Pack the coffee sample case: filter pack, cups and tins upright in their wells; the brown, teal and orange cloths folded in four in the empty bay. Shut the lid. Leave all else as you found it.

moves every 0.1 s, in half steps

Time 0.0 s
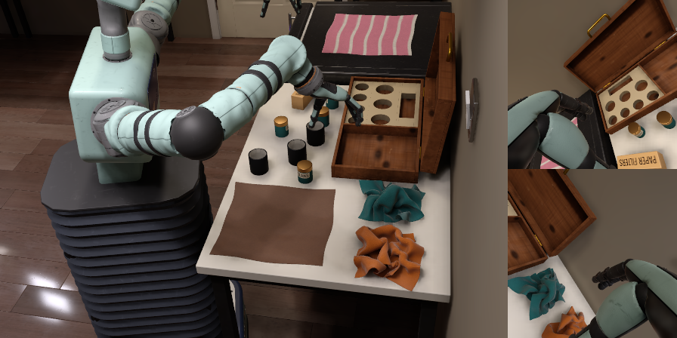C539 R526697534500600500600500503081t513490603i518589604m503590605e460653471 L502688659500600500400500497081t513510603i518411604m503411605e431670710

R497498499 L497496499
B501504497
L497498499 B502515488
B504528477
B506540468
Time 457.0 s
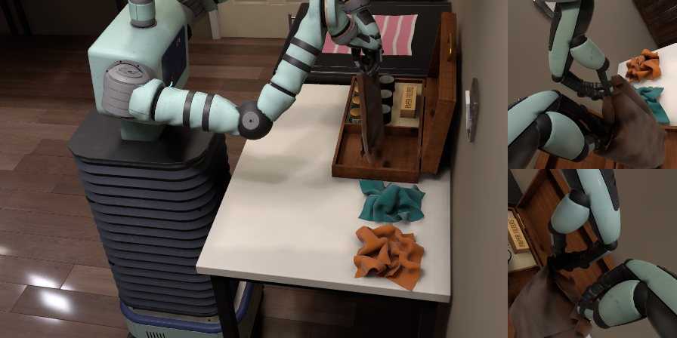C539 R551694580500600499599501512000t517537603i519549606m503543604e481699547 L554694597500600500448500586000t509459601i519454604m502451606e507658680

B508523500
B504510500
hold
hold
hold
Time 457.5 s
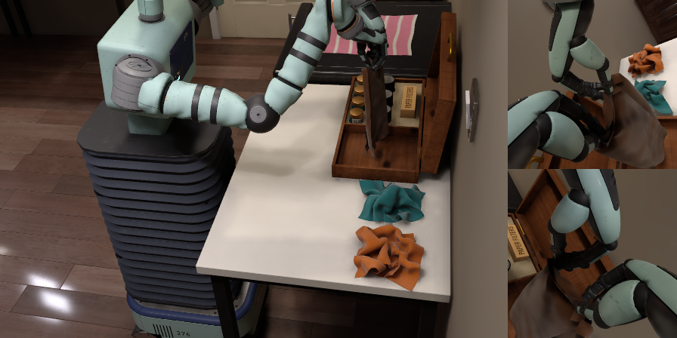C539 R553693583500600500599500512000t517537603i519549606m503543604e484699552 L557693601500600501448500586000t509459601i519454604m502451606e510658685

hold
hold
hold
hold
R494496496
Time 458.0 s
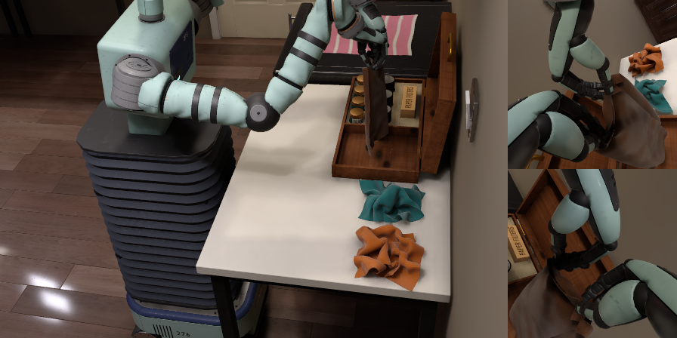C539 R554694585500600500599500512000t517537603i519549606m503543604e484699552 L557694602500600500448500586000t509459601i519454604m502451606e510658686

hold
hold
hold
hold
hold
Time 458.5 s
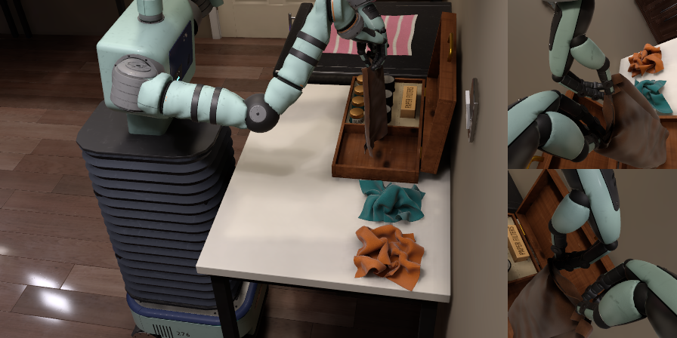C539 R553694584500600500599500512000t517537603i519549606m503543604e484699552 L557694601500600500448500586000t509459601i519454604m502451606e510658685

hold
hold
hold
hold
hold
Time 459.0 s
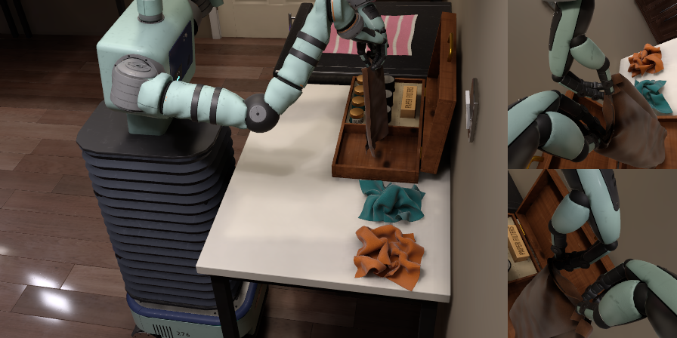C539 R553694584500600500599500512000t517537603i519549606m503543604e484699552 L557694601500600500448500586000t509459601i519454604m502451606e510658685

hold
hold
hold
hold
hold
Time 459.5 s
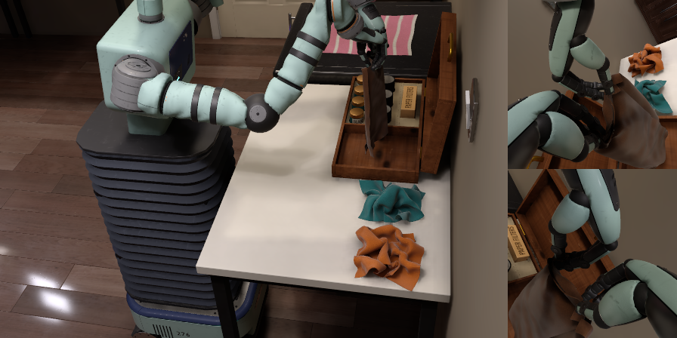C539 R553694584500600500599500512000t517537603i519549606m503543604e484699552 L557694601500600500448500586000t509459601i519454604m502451606e510658685

hold
hold
R504498500 L504498500
R513500500 L513500500
R522504500 L523504502
R531504500 L532506501
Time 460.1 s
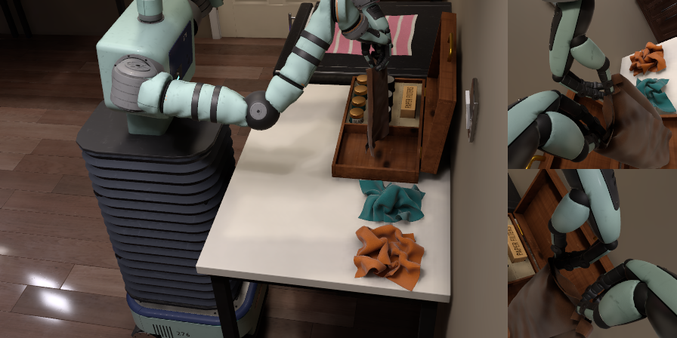C539 R556694584500600500599501512000t517537603i519549606m503543604e485697553 L559694601500600501448500586000t509459601i519454604m502451606e511660683

R536504500 L538506501499498498500
R538506501 L538506501
R538506499 L538504501
R536506500 L538506499499498498500
R536510500 L538510499
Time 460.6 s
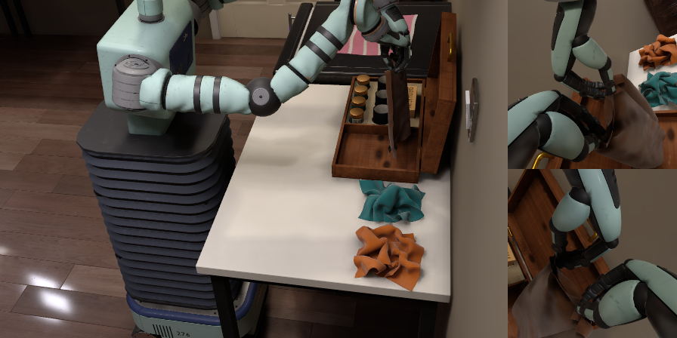C539 R567697584499600500599501512000t517537603i519549606m503543604e486690558 L571696601500600500448500585000t509459600i519454604m502451606e512664675

R533514499 L534516501
R526522498 L526524498
R517530498 L515532499
R502536499 L503536501
R489538501 L492536502
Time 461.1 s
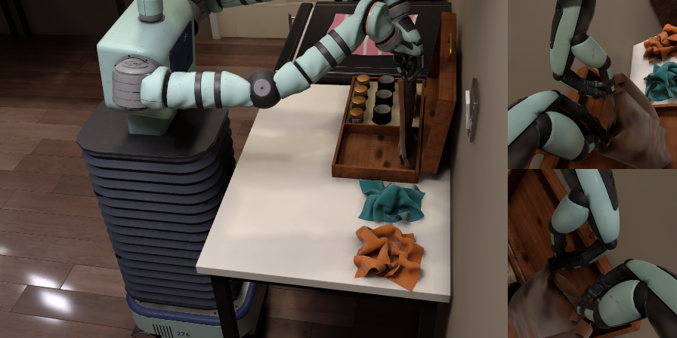C539 R575705584499600500599501512000t517537603i519549606m503543604e487689560 L579705601500600500447500585000t509459600i519454604m502451606e512670668

R479534504 L479532504
R470528507 L471530508500498500500
R465526507 L464526509e503500541
R463524508 L462524508
R461522507 L462522508
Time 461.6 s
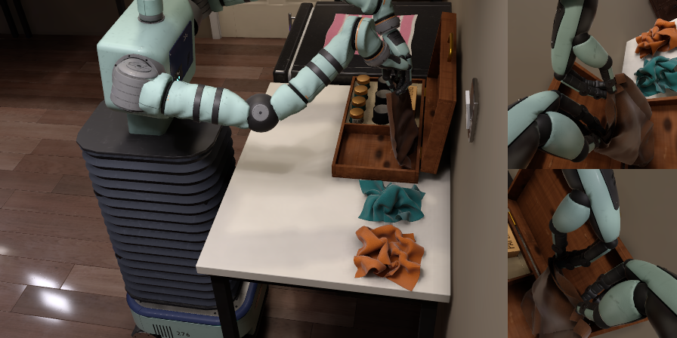C539 R568714585500600500599500512000t517537603i519549606m503543604e484703556 L572714602501600500446501584000t509459600i519454604m502451606e513671679

R461522507 L462522508
R463522508 L462522508
R465524507 L463522508
R465526507 L463524508
R465526507 L466526508
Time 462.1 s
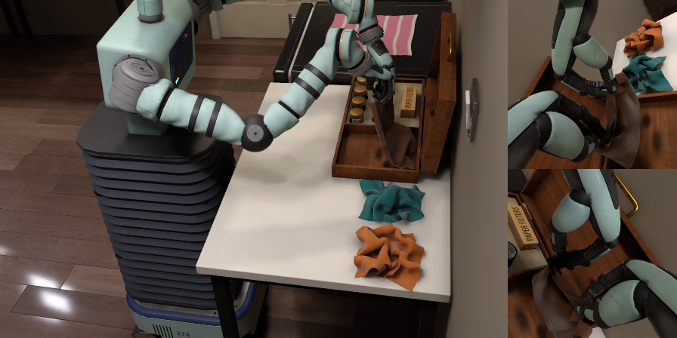C539 R559720587500600500599500512000t517537603i519549606m503543604e479714553 L563720604501600500446501584000t509459600i519454604m502451606e513672688

R465526507 L465526507
R467526506 L467526506
R470528507 L470528507
R473532505 L474532507
R481534503 L479536504
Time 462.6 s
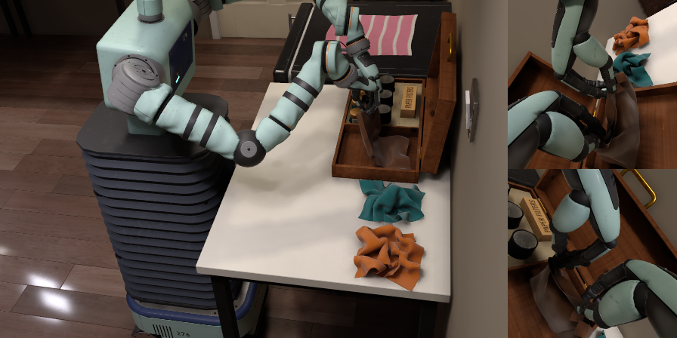C539 R550730589500600500599500512000t517537603i519549606m503543604e474724551 L555730607501600500446501584000t509459600i519454604m502451606e513674693

R487536502 L487536502
R496538500 L496538500
R502536499 L500536500
R502526499 L502526499
R500514500 L502516499
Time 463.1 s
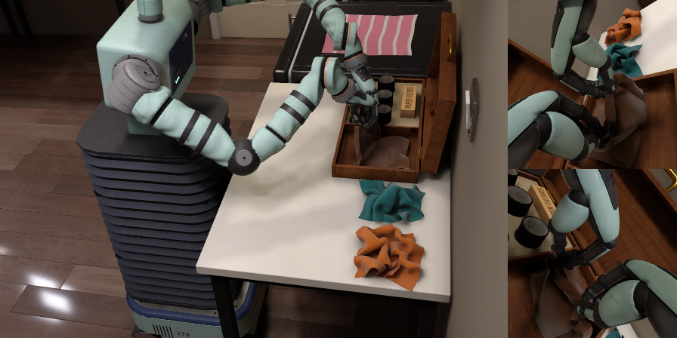C539 R550740589500600500599500512000t517537603i519549606m503543604e471729551 L554740607500600500446500584000t509459600i519454604m502451606e513679693

R499506498
hold
hold
R496494500 L494492501
R495490503 L492486502
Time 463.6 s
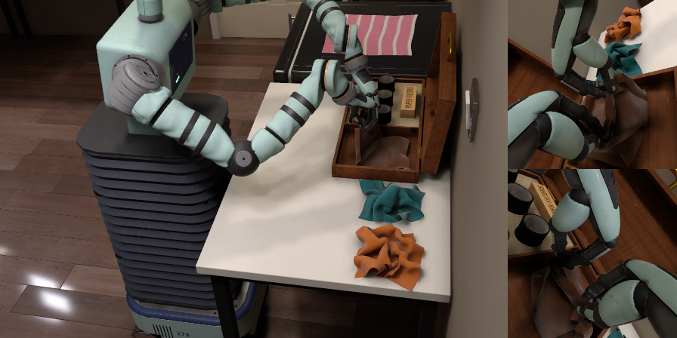C539 R550741589500600500599500512000t517537603i519549606m503543604e470729550 L554741607500600500446500584000t509459600i519454604m502451606e513680693

R493486504 L490478503500498500500e498482501
R491482505 L487472505500496500500
R488482504 L484468504500494500500
R487484505 L482468505
R485484506 L479474506501496502500
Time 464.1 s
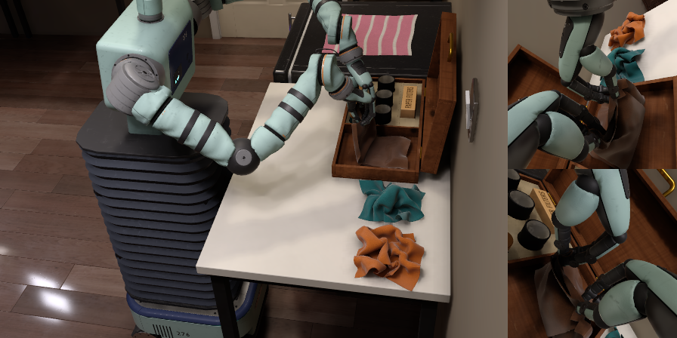C539 R548738590500600500599500512000t517537603i519549606m503543604e471728551 L551734608500600500444501583000t509459600i519454604m502451606e513674695

R483488506 L474482507501494502500
R482498505 L471498506500494500500
R481508503500498500500 L473512505500494500500
R489514501500496500500 L484520504500494500500
R496516500500494500500 L492524502502494499500
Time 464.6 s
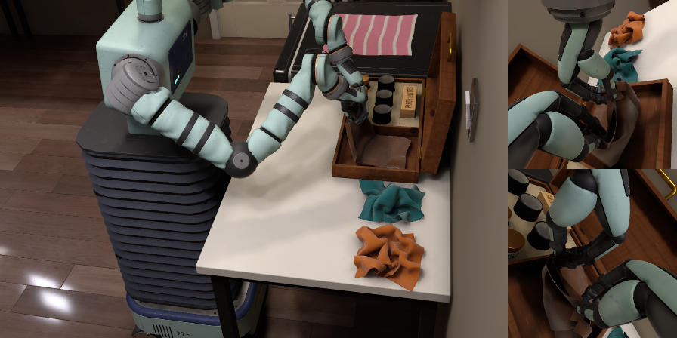C539 R544739592500600500599500514000t517537603i519549606m503543604e469731551 L545735609500600500439500579000t509459600i519454604m502451606e512672697

R499514498 L496520500502494499500
R499508498500498500500 L499512498500496500500
R497502499
hold
hold
hold
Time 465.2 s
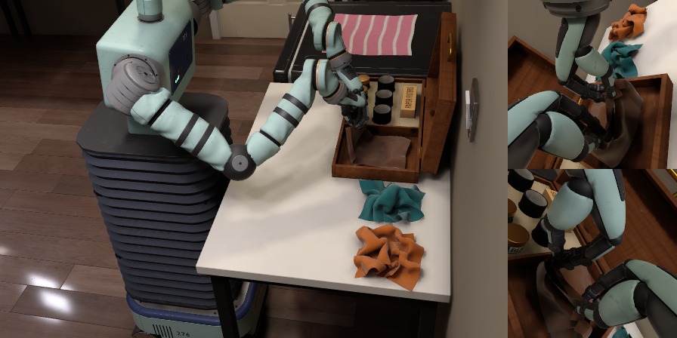C539 R544741592500600500599500516000t517537603i519549606m503543604e468732550 L545739609500600500437500577000t509459600i519454604m502451606e512674696

hold
R500496500
hold
hold
hold
R502498499 L504498500
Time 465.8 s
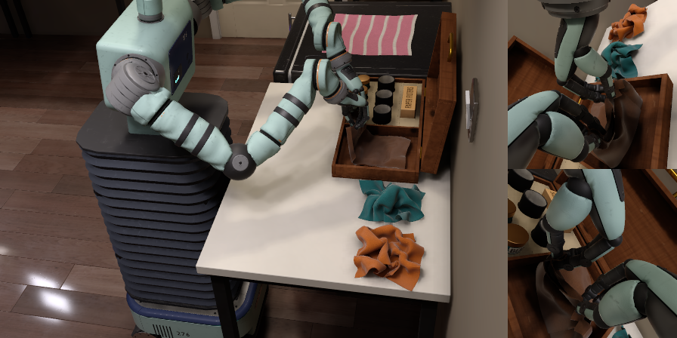C539 R545741592500600500599500516000t517537603i519549606m503543604e468731550 L545739609500600500437500577000t509459600i519454604m502451606e512674696

R508498498 L513498498
R512498496 L520498494
R515498494 L528498493
R520500494 L529498492
R521500494 L531498491
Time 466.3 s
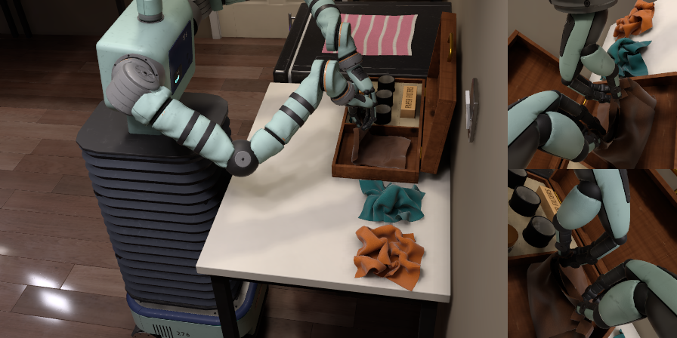C539 R550742590500600500599500516000t517537603i519549606m503543604e470729551 L553739607500600500437500578000t509459600i519454604m502451606e513676693

R521500494 L534500492
R521502496 L532500493
R521504496 L531502491
R521506494 L531506491
R523508493500502500500 L530510493
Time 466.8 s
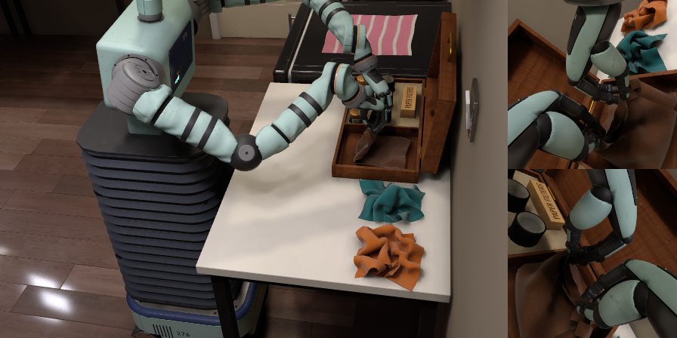C539 R556744589499600500599501516000t517537603i519549606m503543604e472726552 L562741605500600500437500578000t509459600i519454604m502451606e514680687

R523510493499504498500 L529512492
R521510494 L529512492
R521512494502502499500 L528512493
R521514494502504499500 L526516493
R520514494t500526485 L525518492
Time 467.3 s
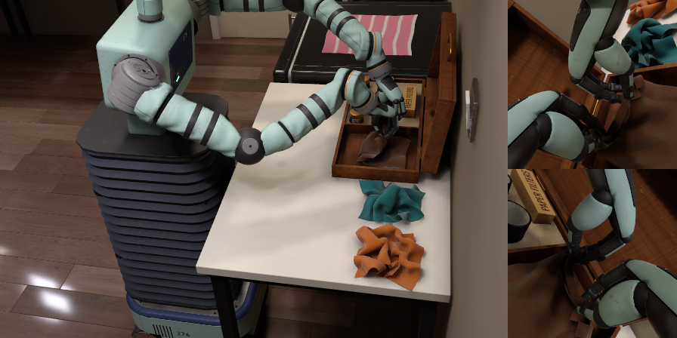C539 R564749587500600500599500512000t517537603i519549606m503543604e475723554 L571746602500600500437500578000t509459600i519454604m502451606e514686680

R517518494499502498500 L521522494
R515520494499504498500 L520524494
R513520495 L517524494
R512522496500502500500 L515526494
R511524495 L513528495
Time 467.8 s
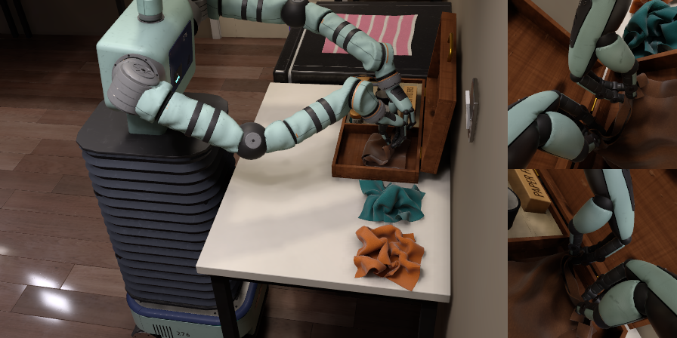C539 R568756585499600500600501510000t517537603i519549606m503543604e476721556 L577754600500600500437500578000t509459600i519454604m502451606e512694671

R509524495 L510530497
R505524497 L505530497
R504522498 L504528498
R502516499 L502520499
R499510498 L498510501
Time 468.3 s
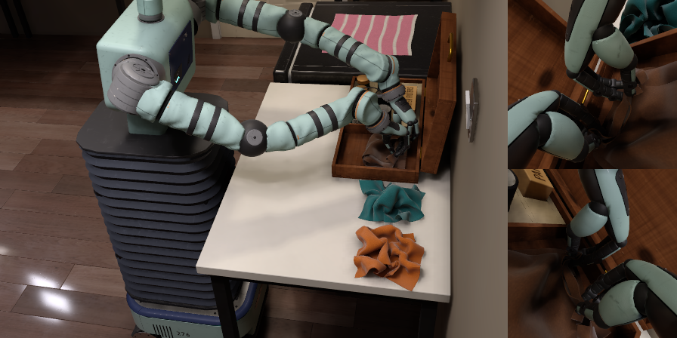C539 R570762584500600500600500510000t517537603i519549606m503543604e477721558 L579762600500600500437500578000t509459600i519454604m502451606e509701662

R497504499500502500500 L496502500
hold
hold
hold
hold
L493494504
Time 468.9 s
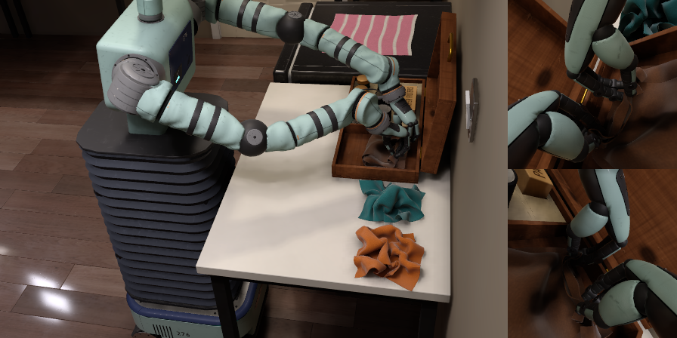C539 R571763584500600500600501509000t517537603i519549606m503543604e477721559 L580763599500600500437500577000t509459600i519454604m502451606e508701660

L491494505
hold
hold
hold
R499496498
R503498496
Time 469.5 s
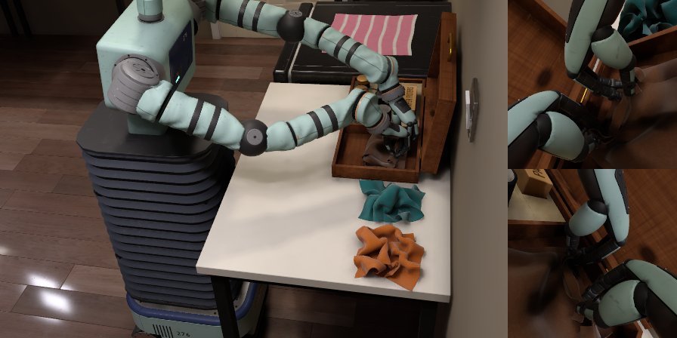C539 R571763584500600500600500509000t517537603i519549606m503543604e477720559 L579763600500600500437500577000t509459600i519454604m502451606e509701662

R504500495 L496496502
R504500494 L498498501t507481490i498516492
R502498495t498519491i498482493m500496498 Lt506487494i498512495m502509496
Rt497505498i498492497m500501500 Lt505501501i499504499m502504498
R497496499t495495500i498499499m500505501 Lt504510504i500499501m502501500
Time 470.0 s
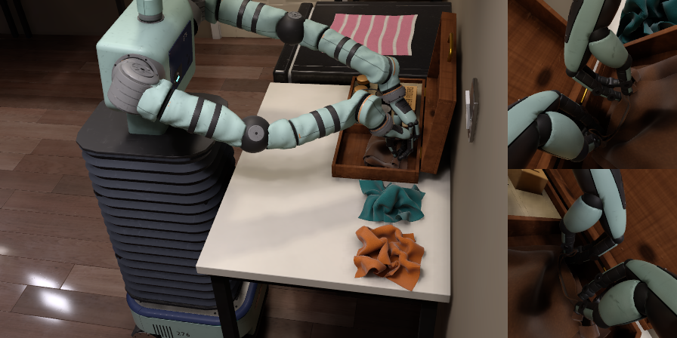C539 R572764583499600500600501509000t519536604i523547606m503543604e478719560 L580763600500600500437500577000t509459601i518453605m502451606e508701660

Rt494494501i495501500m500506502 Lt504512504i500498500m501501499
Rt495494500i497501499m500505501 Lt505512504
Rt497494501i498503500m500504501 Lt503508501i500497500m500499499
Rt499496500i500503500m500503500 Lt501504500i500496500m500497500
Lt499501499i500497500
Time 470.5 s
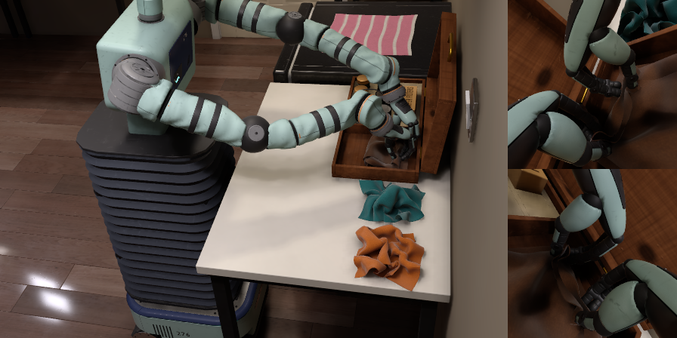C539 R572764583499600500600501509010t512528604i517550605m503550605e478719560 L580763600500600500437500577010t514473605i518450605m503450605e508701660

Rt501499500 Li500499500
Rt501498500i500502500m500502500 Lt499502500i500497500m500497500
Rt501497500i500503500m500503500 Lm500497500
R497494499
L495494503
Rt500498500i500503500m500502500 Lt500503500i500497500m500497500
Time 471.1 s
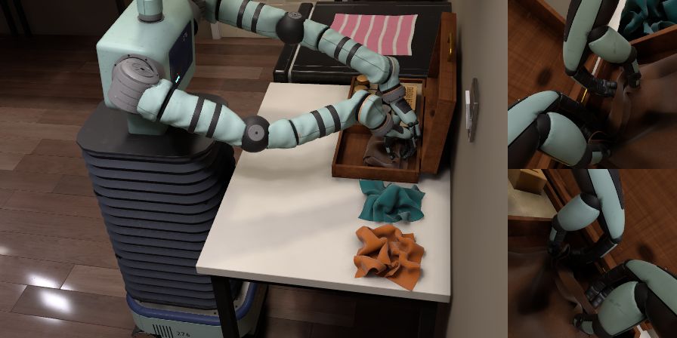C539 R573763583500600500600501509017t513525604i518554605m503554605e478718560 L580763600500600500437500577016t512475605i518446605m503446605e508701660

R496492500t500498500m500502500 L493490504
R497488499t500498500m500502500 L493486504
R499482498 L495482503
R501476497t500499500i500501500 L496476505t500501500
R501472497 L496472505
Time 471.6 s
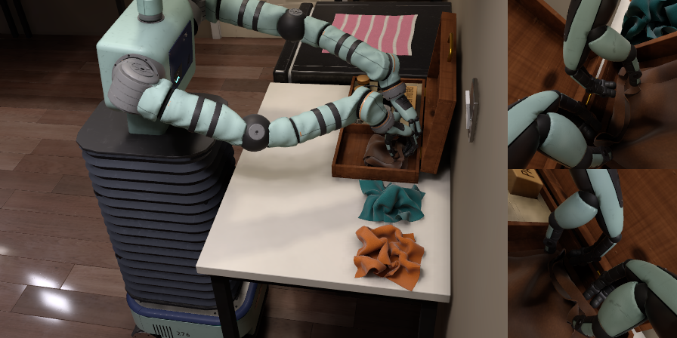C539 R573760582499600500600501509021t513523604i518556605m503556605e479717559 L580760600500600500437500577022t512477605i518443605m503443605e510699662

R501472497t500499500m500501500 L496474505
R498472496 L496474505
R496472497t500498500i500501500m500501500 L495470503t500501500i500499500m500499500
R491462496t500499500 L491462505e509474518
R487452496t500498500i500501500m500501500 L486452507t501502500i500498500m500498500
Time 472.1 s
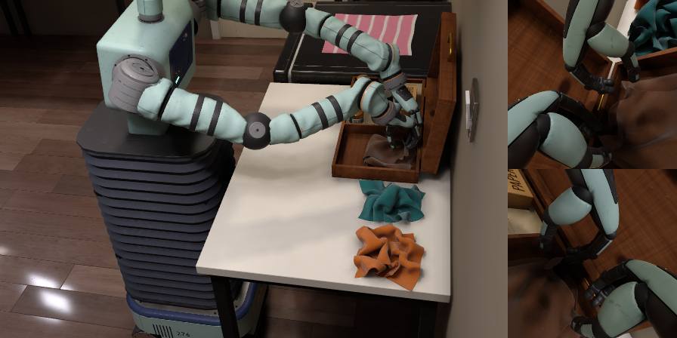C539 R573752581500600500600500509024t513521604i518558605m503557605e480715558 L580752600500600500437500577023t512478604i518443605m503443605e512694667

R484452495i500501500 L484450508
R485452497m500501500 L484452508
R486464498 L488464506t500501500
R490476498 L491476505
R495486498 L494486501
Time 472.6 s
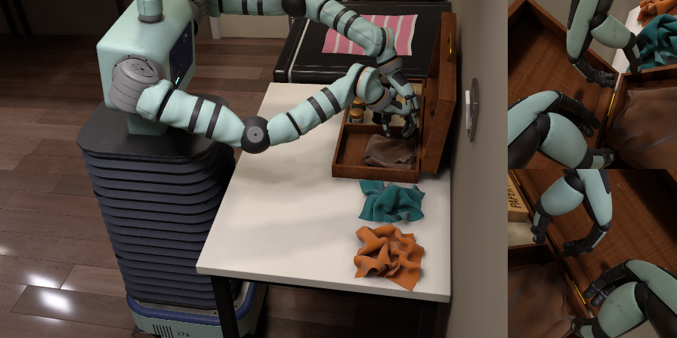C539 R570743580500600500600500509026t513520604i518558606m503558605e479715554 L577742602500600500437500577026t513480604i518441605m503441605e514687674

hold
hold
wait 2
L496496502
L498496501
hold
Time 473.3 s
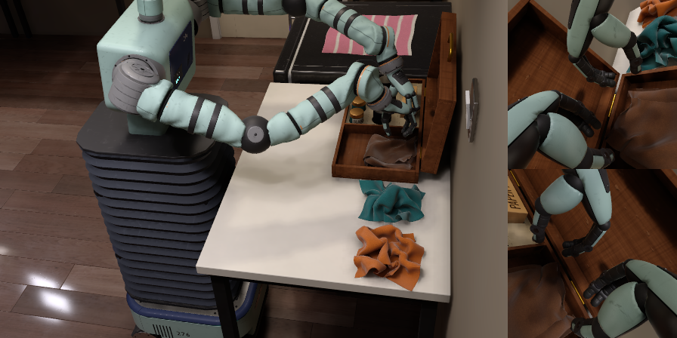C539 R570742580500600500600500509026t513520604i518558606m503558605e479715554 L578742602500600500437500577026t513480604i518441605m503441605e514687674

hold
R495496498500502500500 L497502499499496498500t500499500i500501500m500501500
R493494495500506500500 L497506499495494496500t500495499i500502500
R493492490501510497500 L497510499494490492500t500498500i500501500m500502500
R491492487501512497500 L499514498494486492500t500497500i500501500m500501500
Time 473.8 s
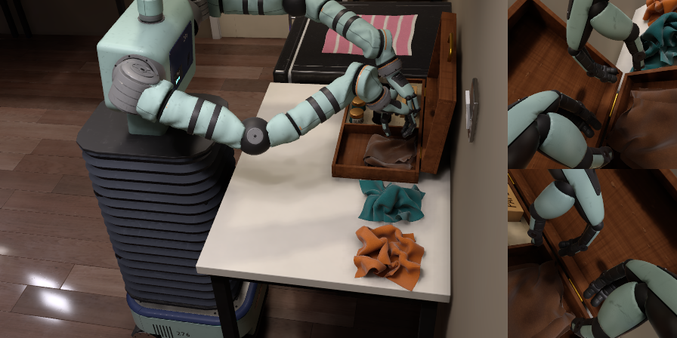C539 R570742580500600500600500506026t513520604i518558606m503558605e479716554 L578743602502600498434503575023t513478604i518442605m503442605e514687675

R488492486500512500500 L500516496491484491500t501488497i499507498m500504499
R488492486500514500500t500501500 L498518496490482489500t500497500i500504500m500504500
R490492485500514500500 L499520498490482489500t500498501m500504501
R491492487500514500500e501494493 L499520498491482491500t499501501i500501501m500504500
R490492489500512500500 L499520498494484492500t500498501i500503501m500505500
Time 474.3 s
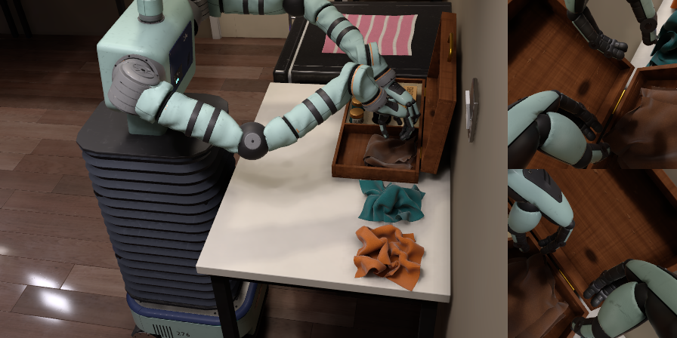C539 R568740575500600500600500492025t513521604i518558606m503558605e477718551 L579750600513599490423516561013t513473604i518447605m503447606e514688676

R491494491500510500500 L498520496494488492500t500496500i500504500m500505500
R493496490 L498520496495492496500i500505500e498516487
R495494494498502501500 L501518497t500493498i500505499m500502499e497512481
R495496494 L501518497t500499500i500502500m500501500
R495496494 L500518500
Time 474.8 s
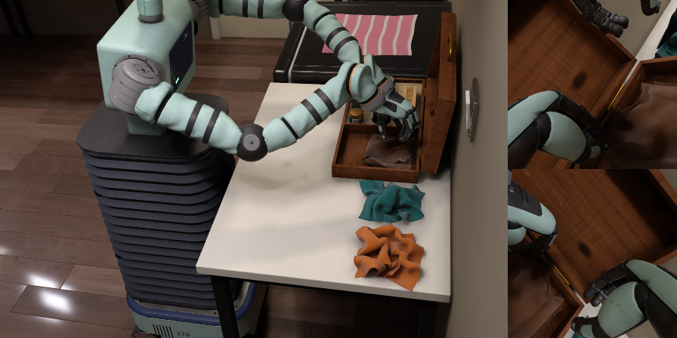C539 R567740573500600500599500487025t513521604i518558606m503558605e477718550 L580756599517598488419520556002t513467604i518453605m503453605e513692674

R495496494 L499520498
R494496496 L499520498
R495496498 L500518500
R496496497 L499516498
R496496497 L500512500499500498500
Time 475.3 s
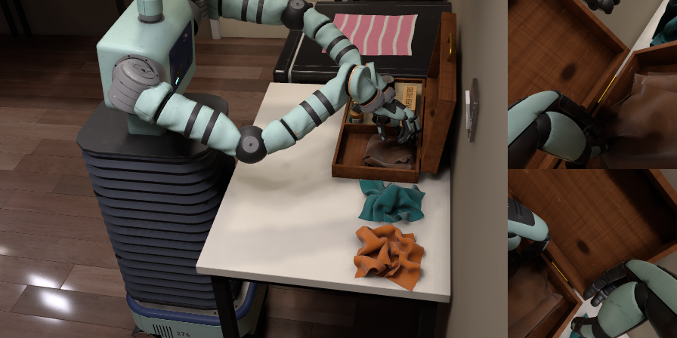C539 R566740571500600499599500487025t513521604i518558606m503558605e476719549 L581762599517598488419520556004t513469604i518452605m503453605e512696671

L498508501
Lm500499500
Lm500498500
Lm500497500
hold
Lm500496501
L496502502m500496502
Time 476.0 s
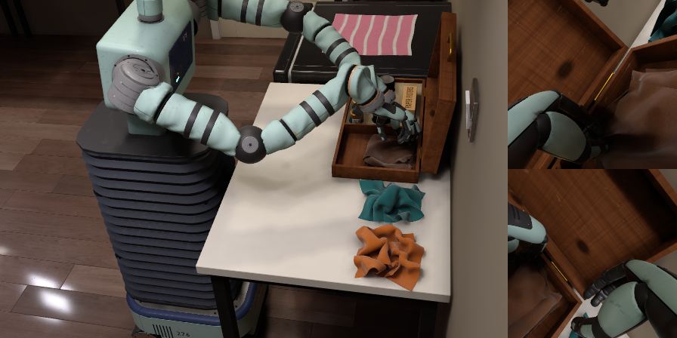C539 R566740571500600499599500487025t513521604i518558606m503558605e476719549 L582764599517598488420521556003t513469605i518452605m504454604e512698670

R497498499 L496504500
R497498499 Lm500495502
L496502502m500495502
hold
L496500502
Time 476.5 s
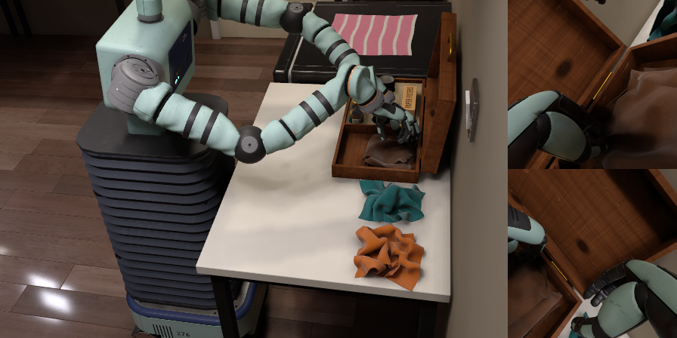C539 R565740571500600499599500487025t513521604i518558606m503558605e476719549 L581764599518598488420522556003t513469605i518452605m504453605e512698670

L495500503
L492500502m499495502
L490498503
L487498502
L486500503
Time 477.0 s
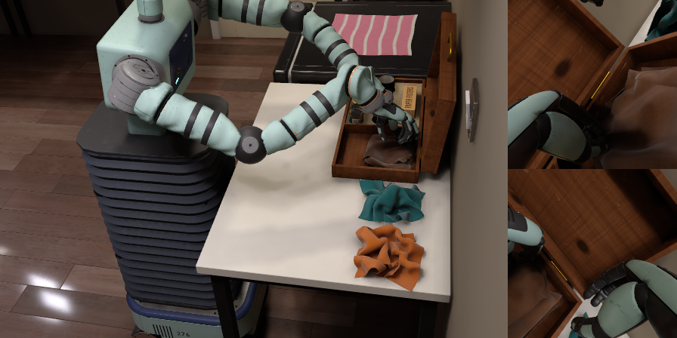C539 R566740571500600499599500487025t513521604i518558606m503558605e476719549 L581765599518598488420521556006t513469605i518452605m503449607e512698671

L484500504m500501500
L485498506m501503499
L484500504
L486500503t499501500
L487500502t499502500m500501499
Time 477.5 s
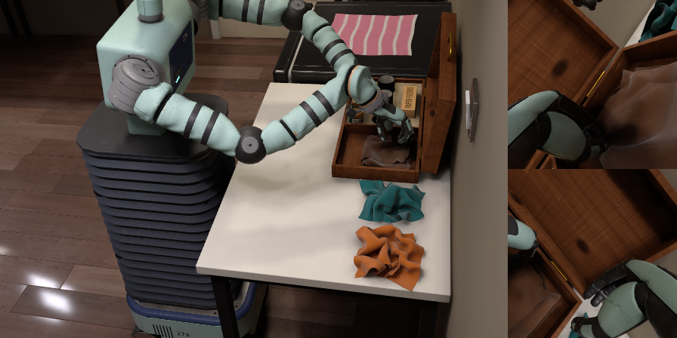C539 R566740571500600499599500487025t513521604i518558606m503558605e476719549 L577765599518598488420521556003t513467604i518452605m504451606e512699674

L489500501
L490500503t500504501
hold
Lt500505501
Lt500505502
Lt500506502
hold
L496494502t501506502
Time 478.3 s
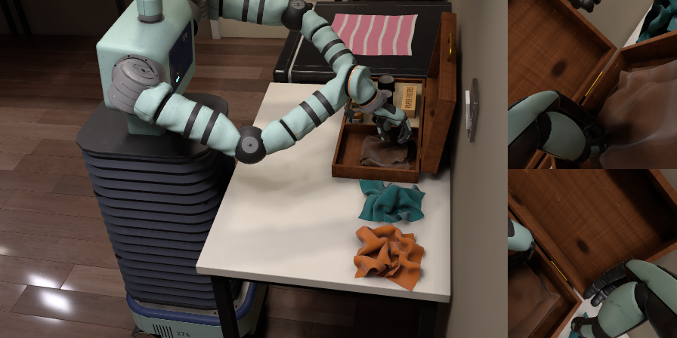C539 R566740571500600499599500487025t513521604i518558606m503558605e476719549 L576765600517598488420521556003t512467604i518452605m504452605e512699676

L496490502t501506502
L498482501t501505501
L497472499
L496468500t500499499
L496470502501500502500t500497499i500499500
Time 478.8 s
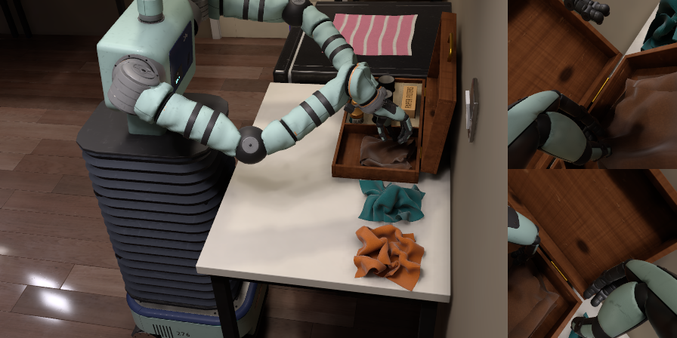C539 R566740571500600499599500487025t513521604i518558606m503558605e476719549 L576761600517598488420521556008t513473605i518452605m504452605e513696677

L497468504
L496466505504500503500t499501499i500497500m500497500
L497462508506500508500i500497500
L497456513508500512500
L496454513509500513500t500504500i500496500m500496500
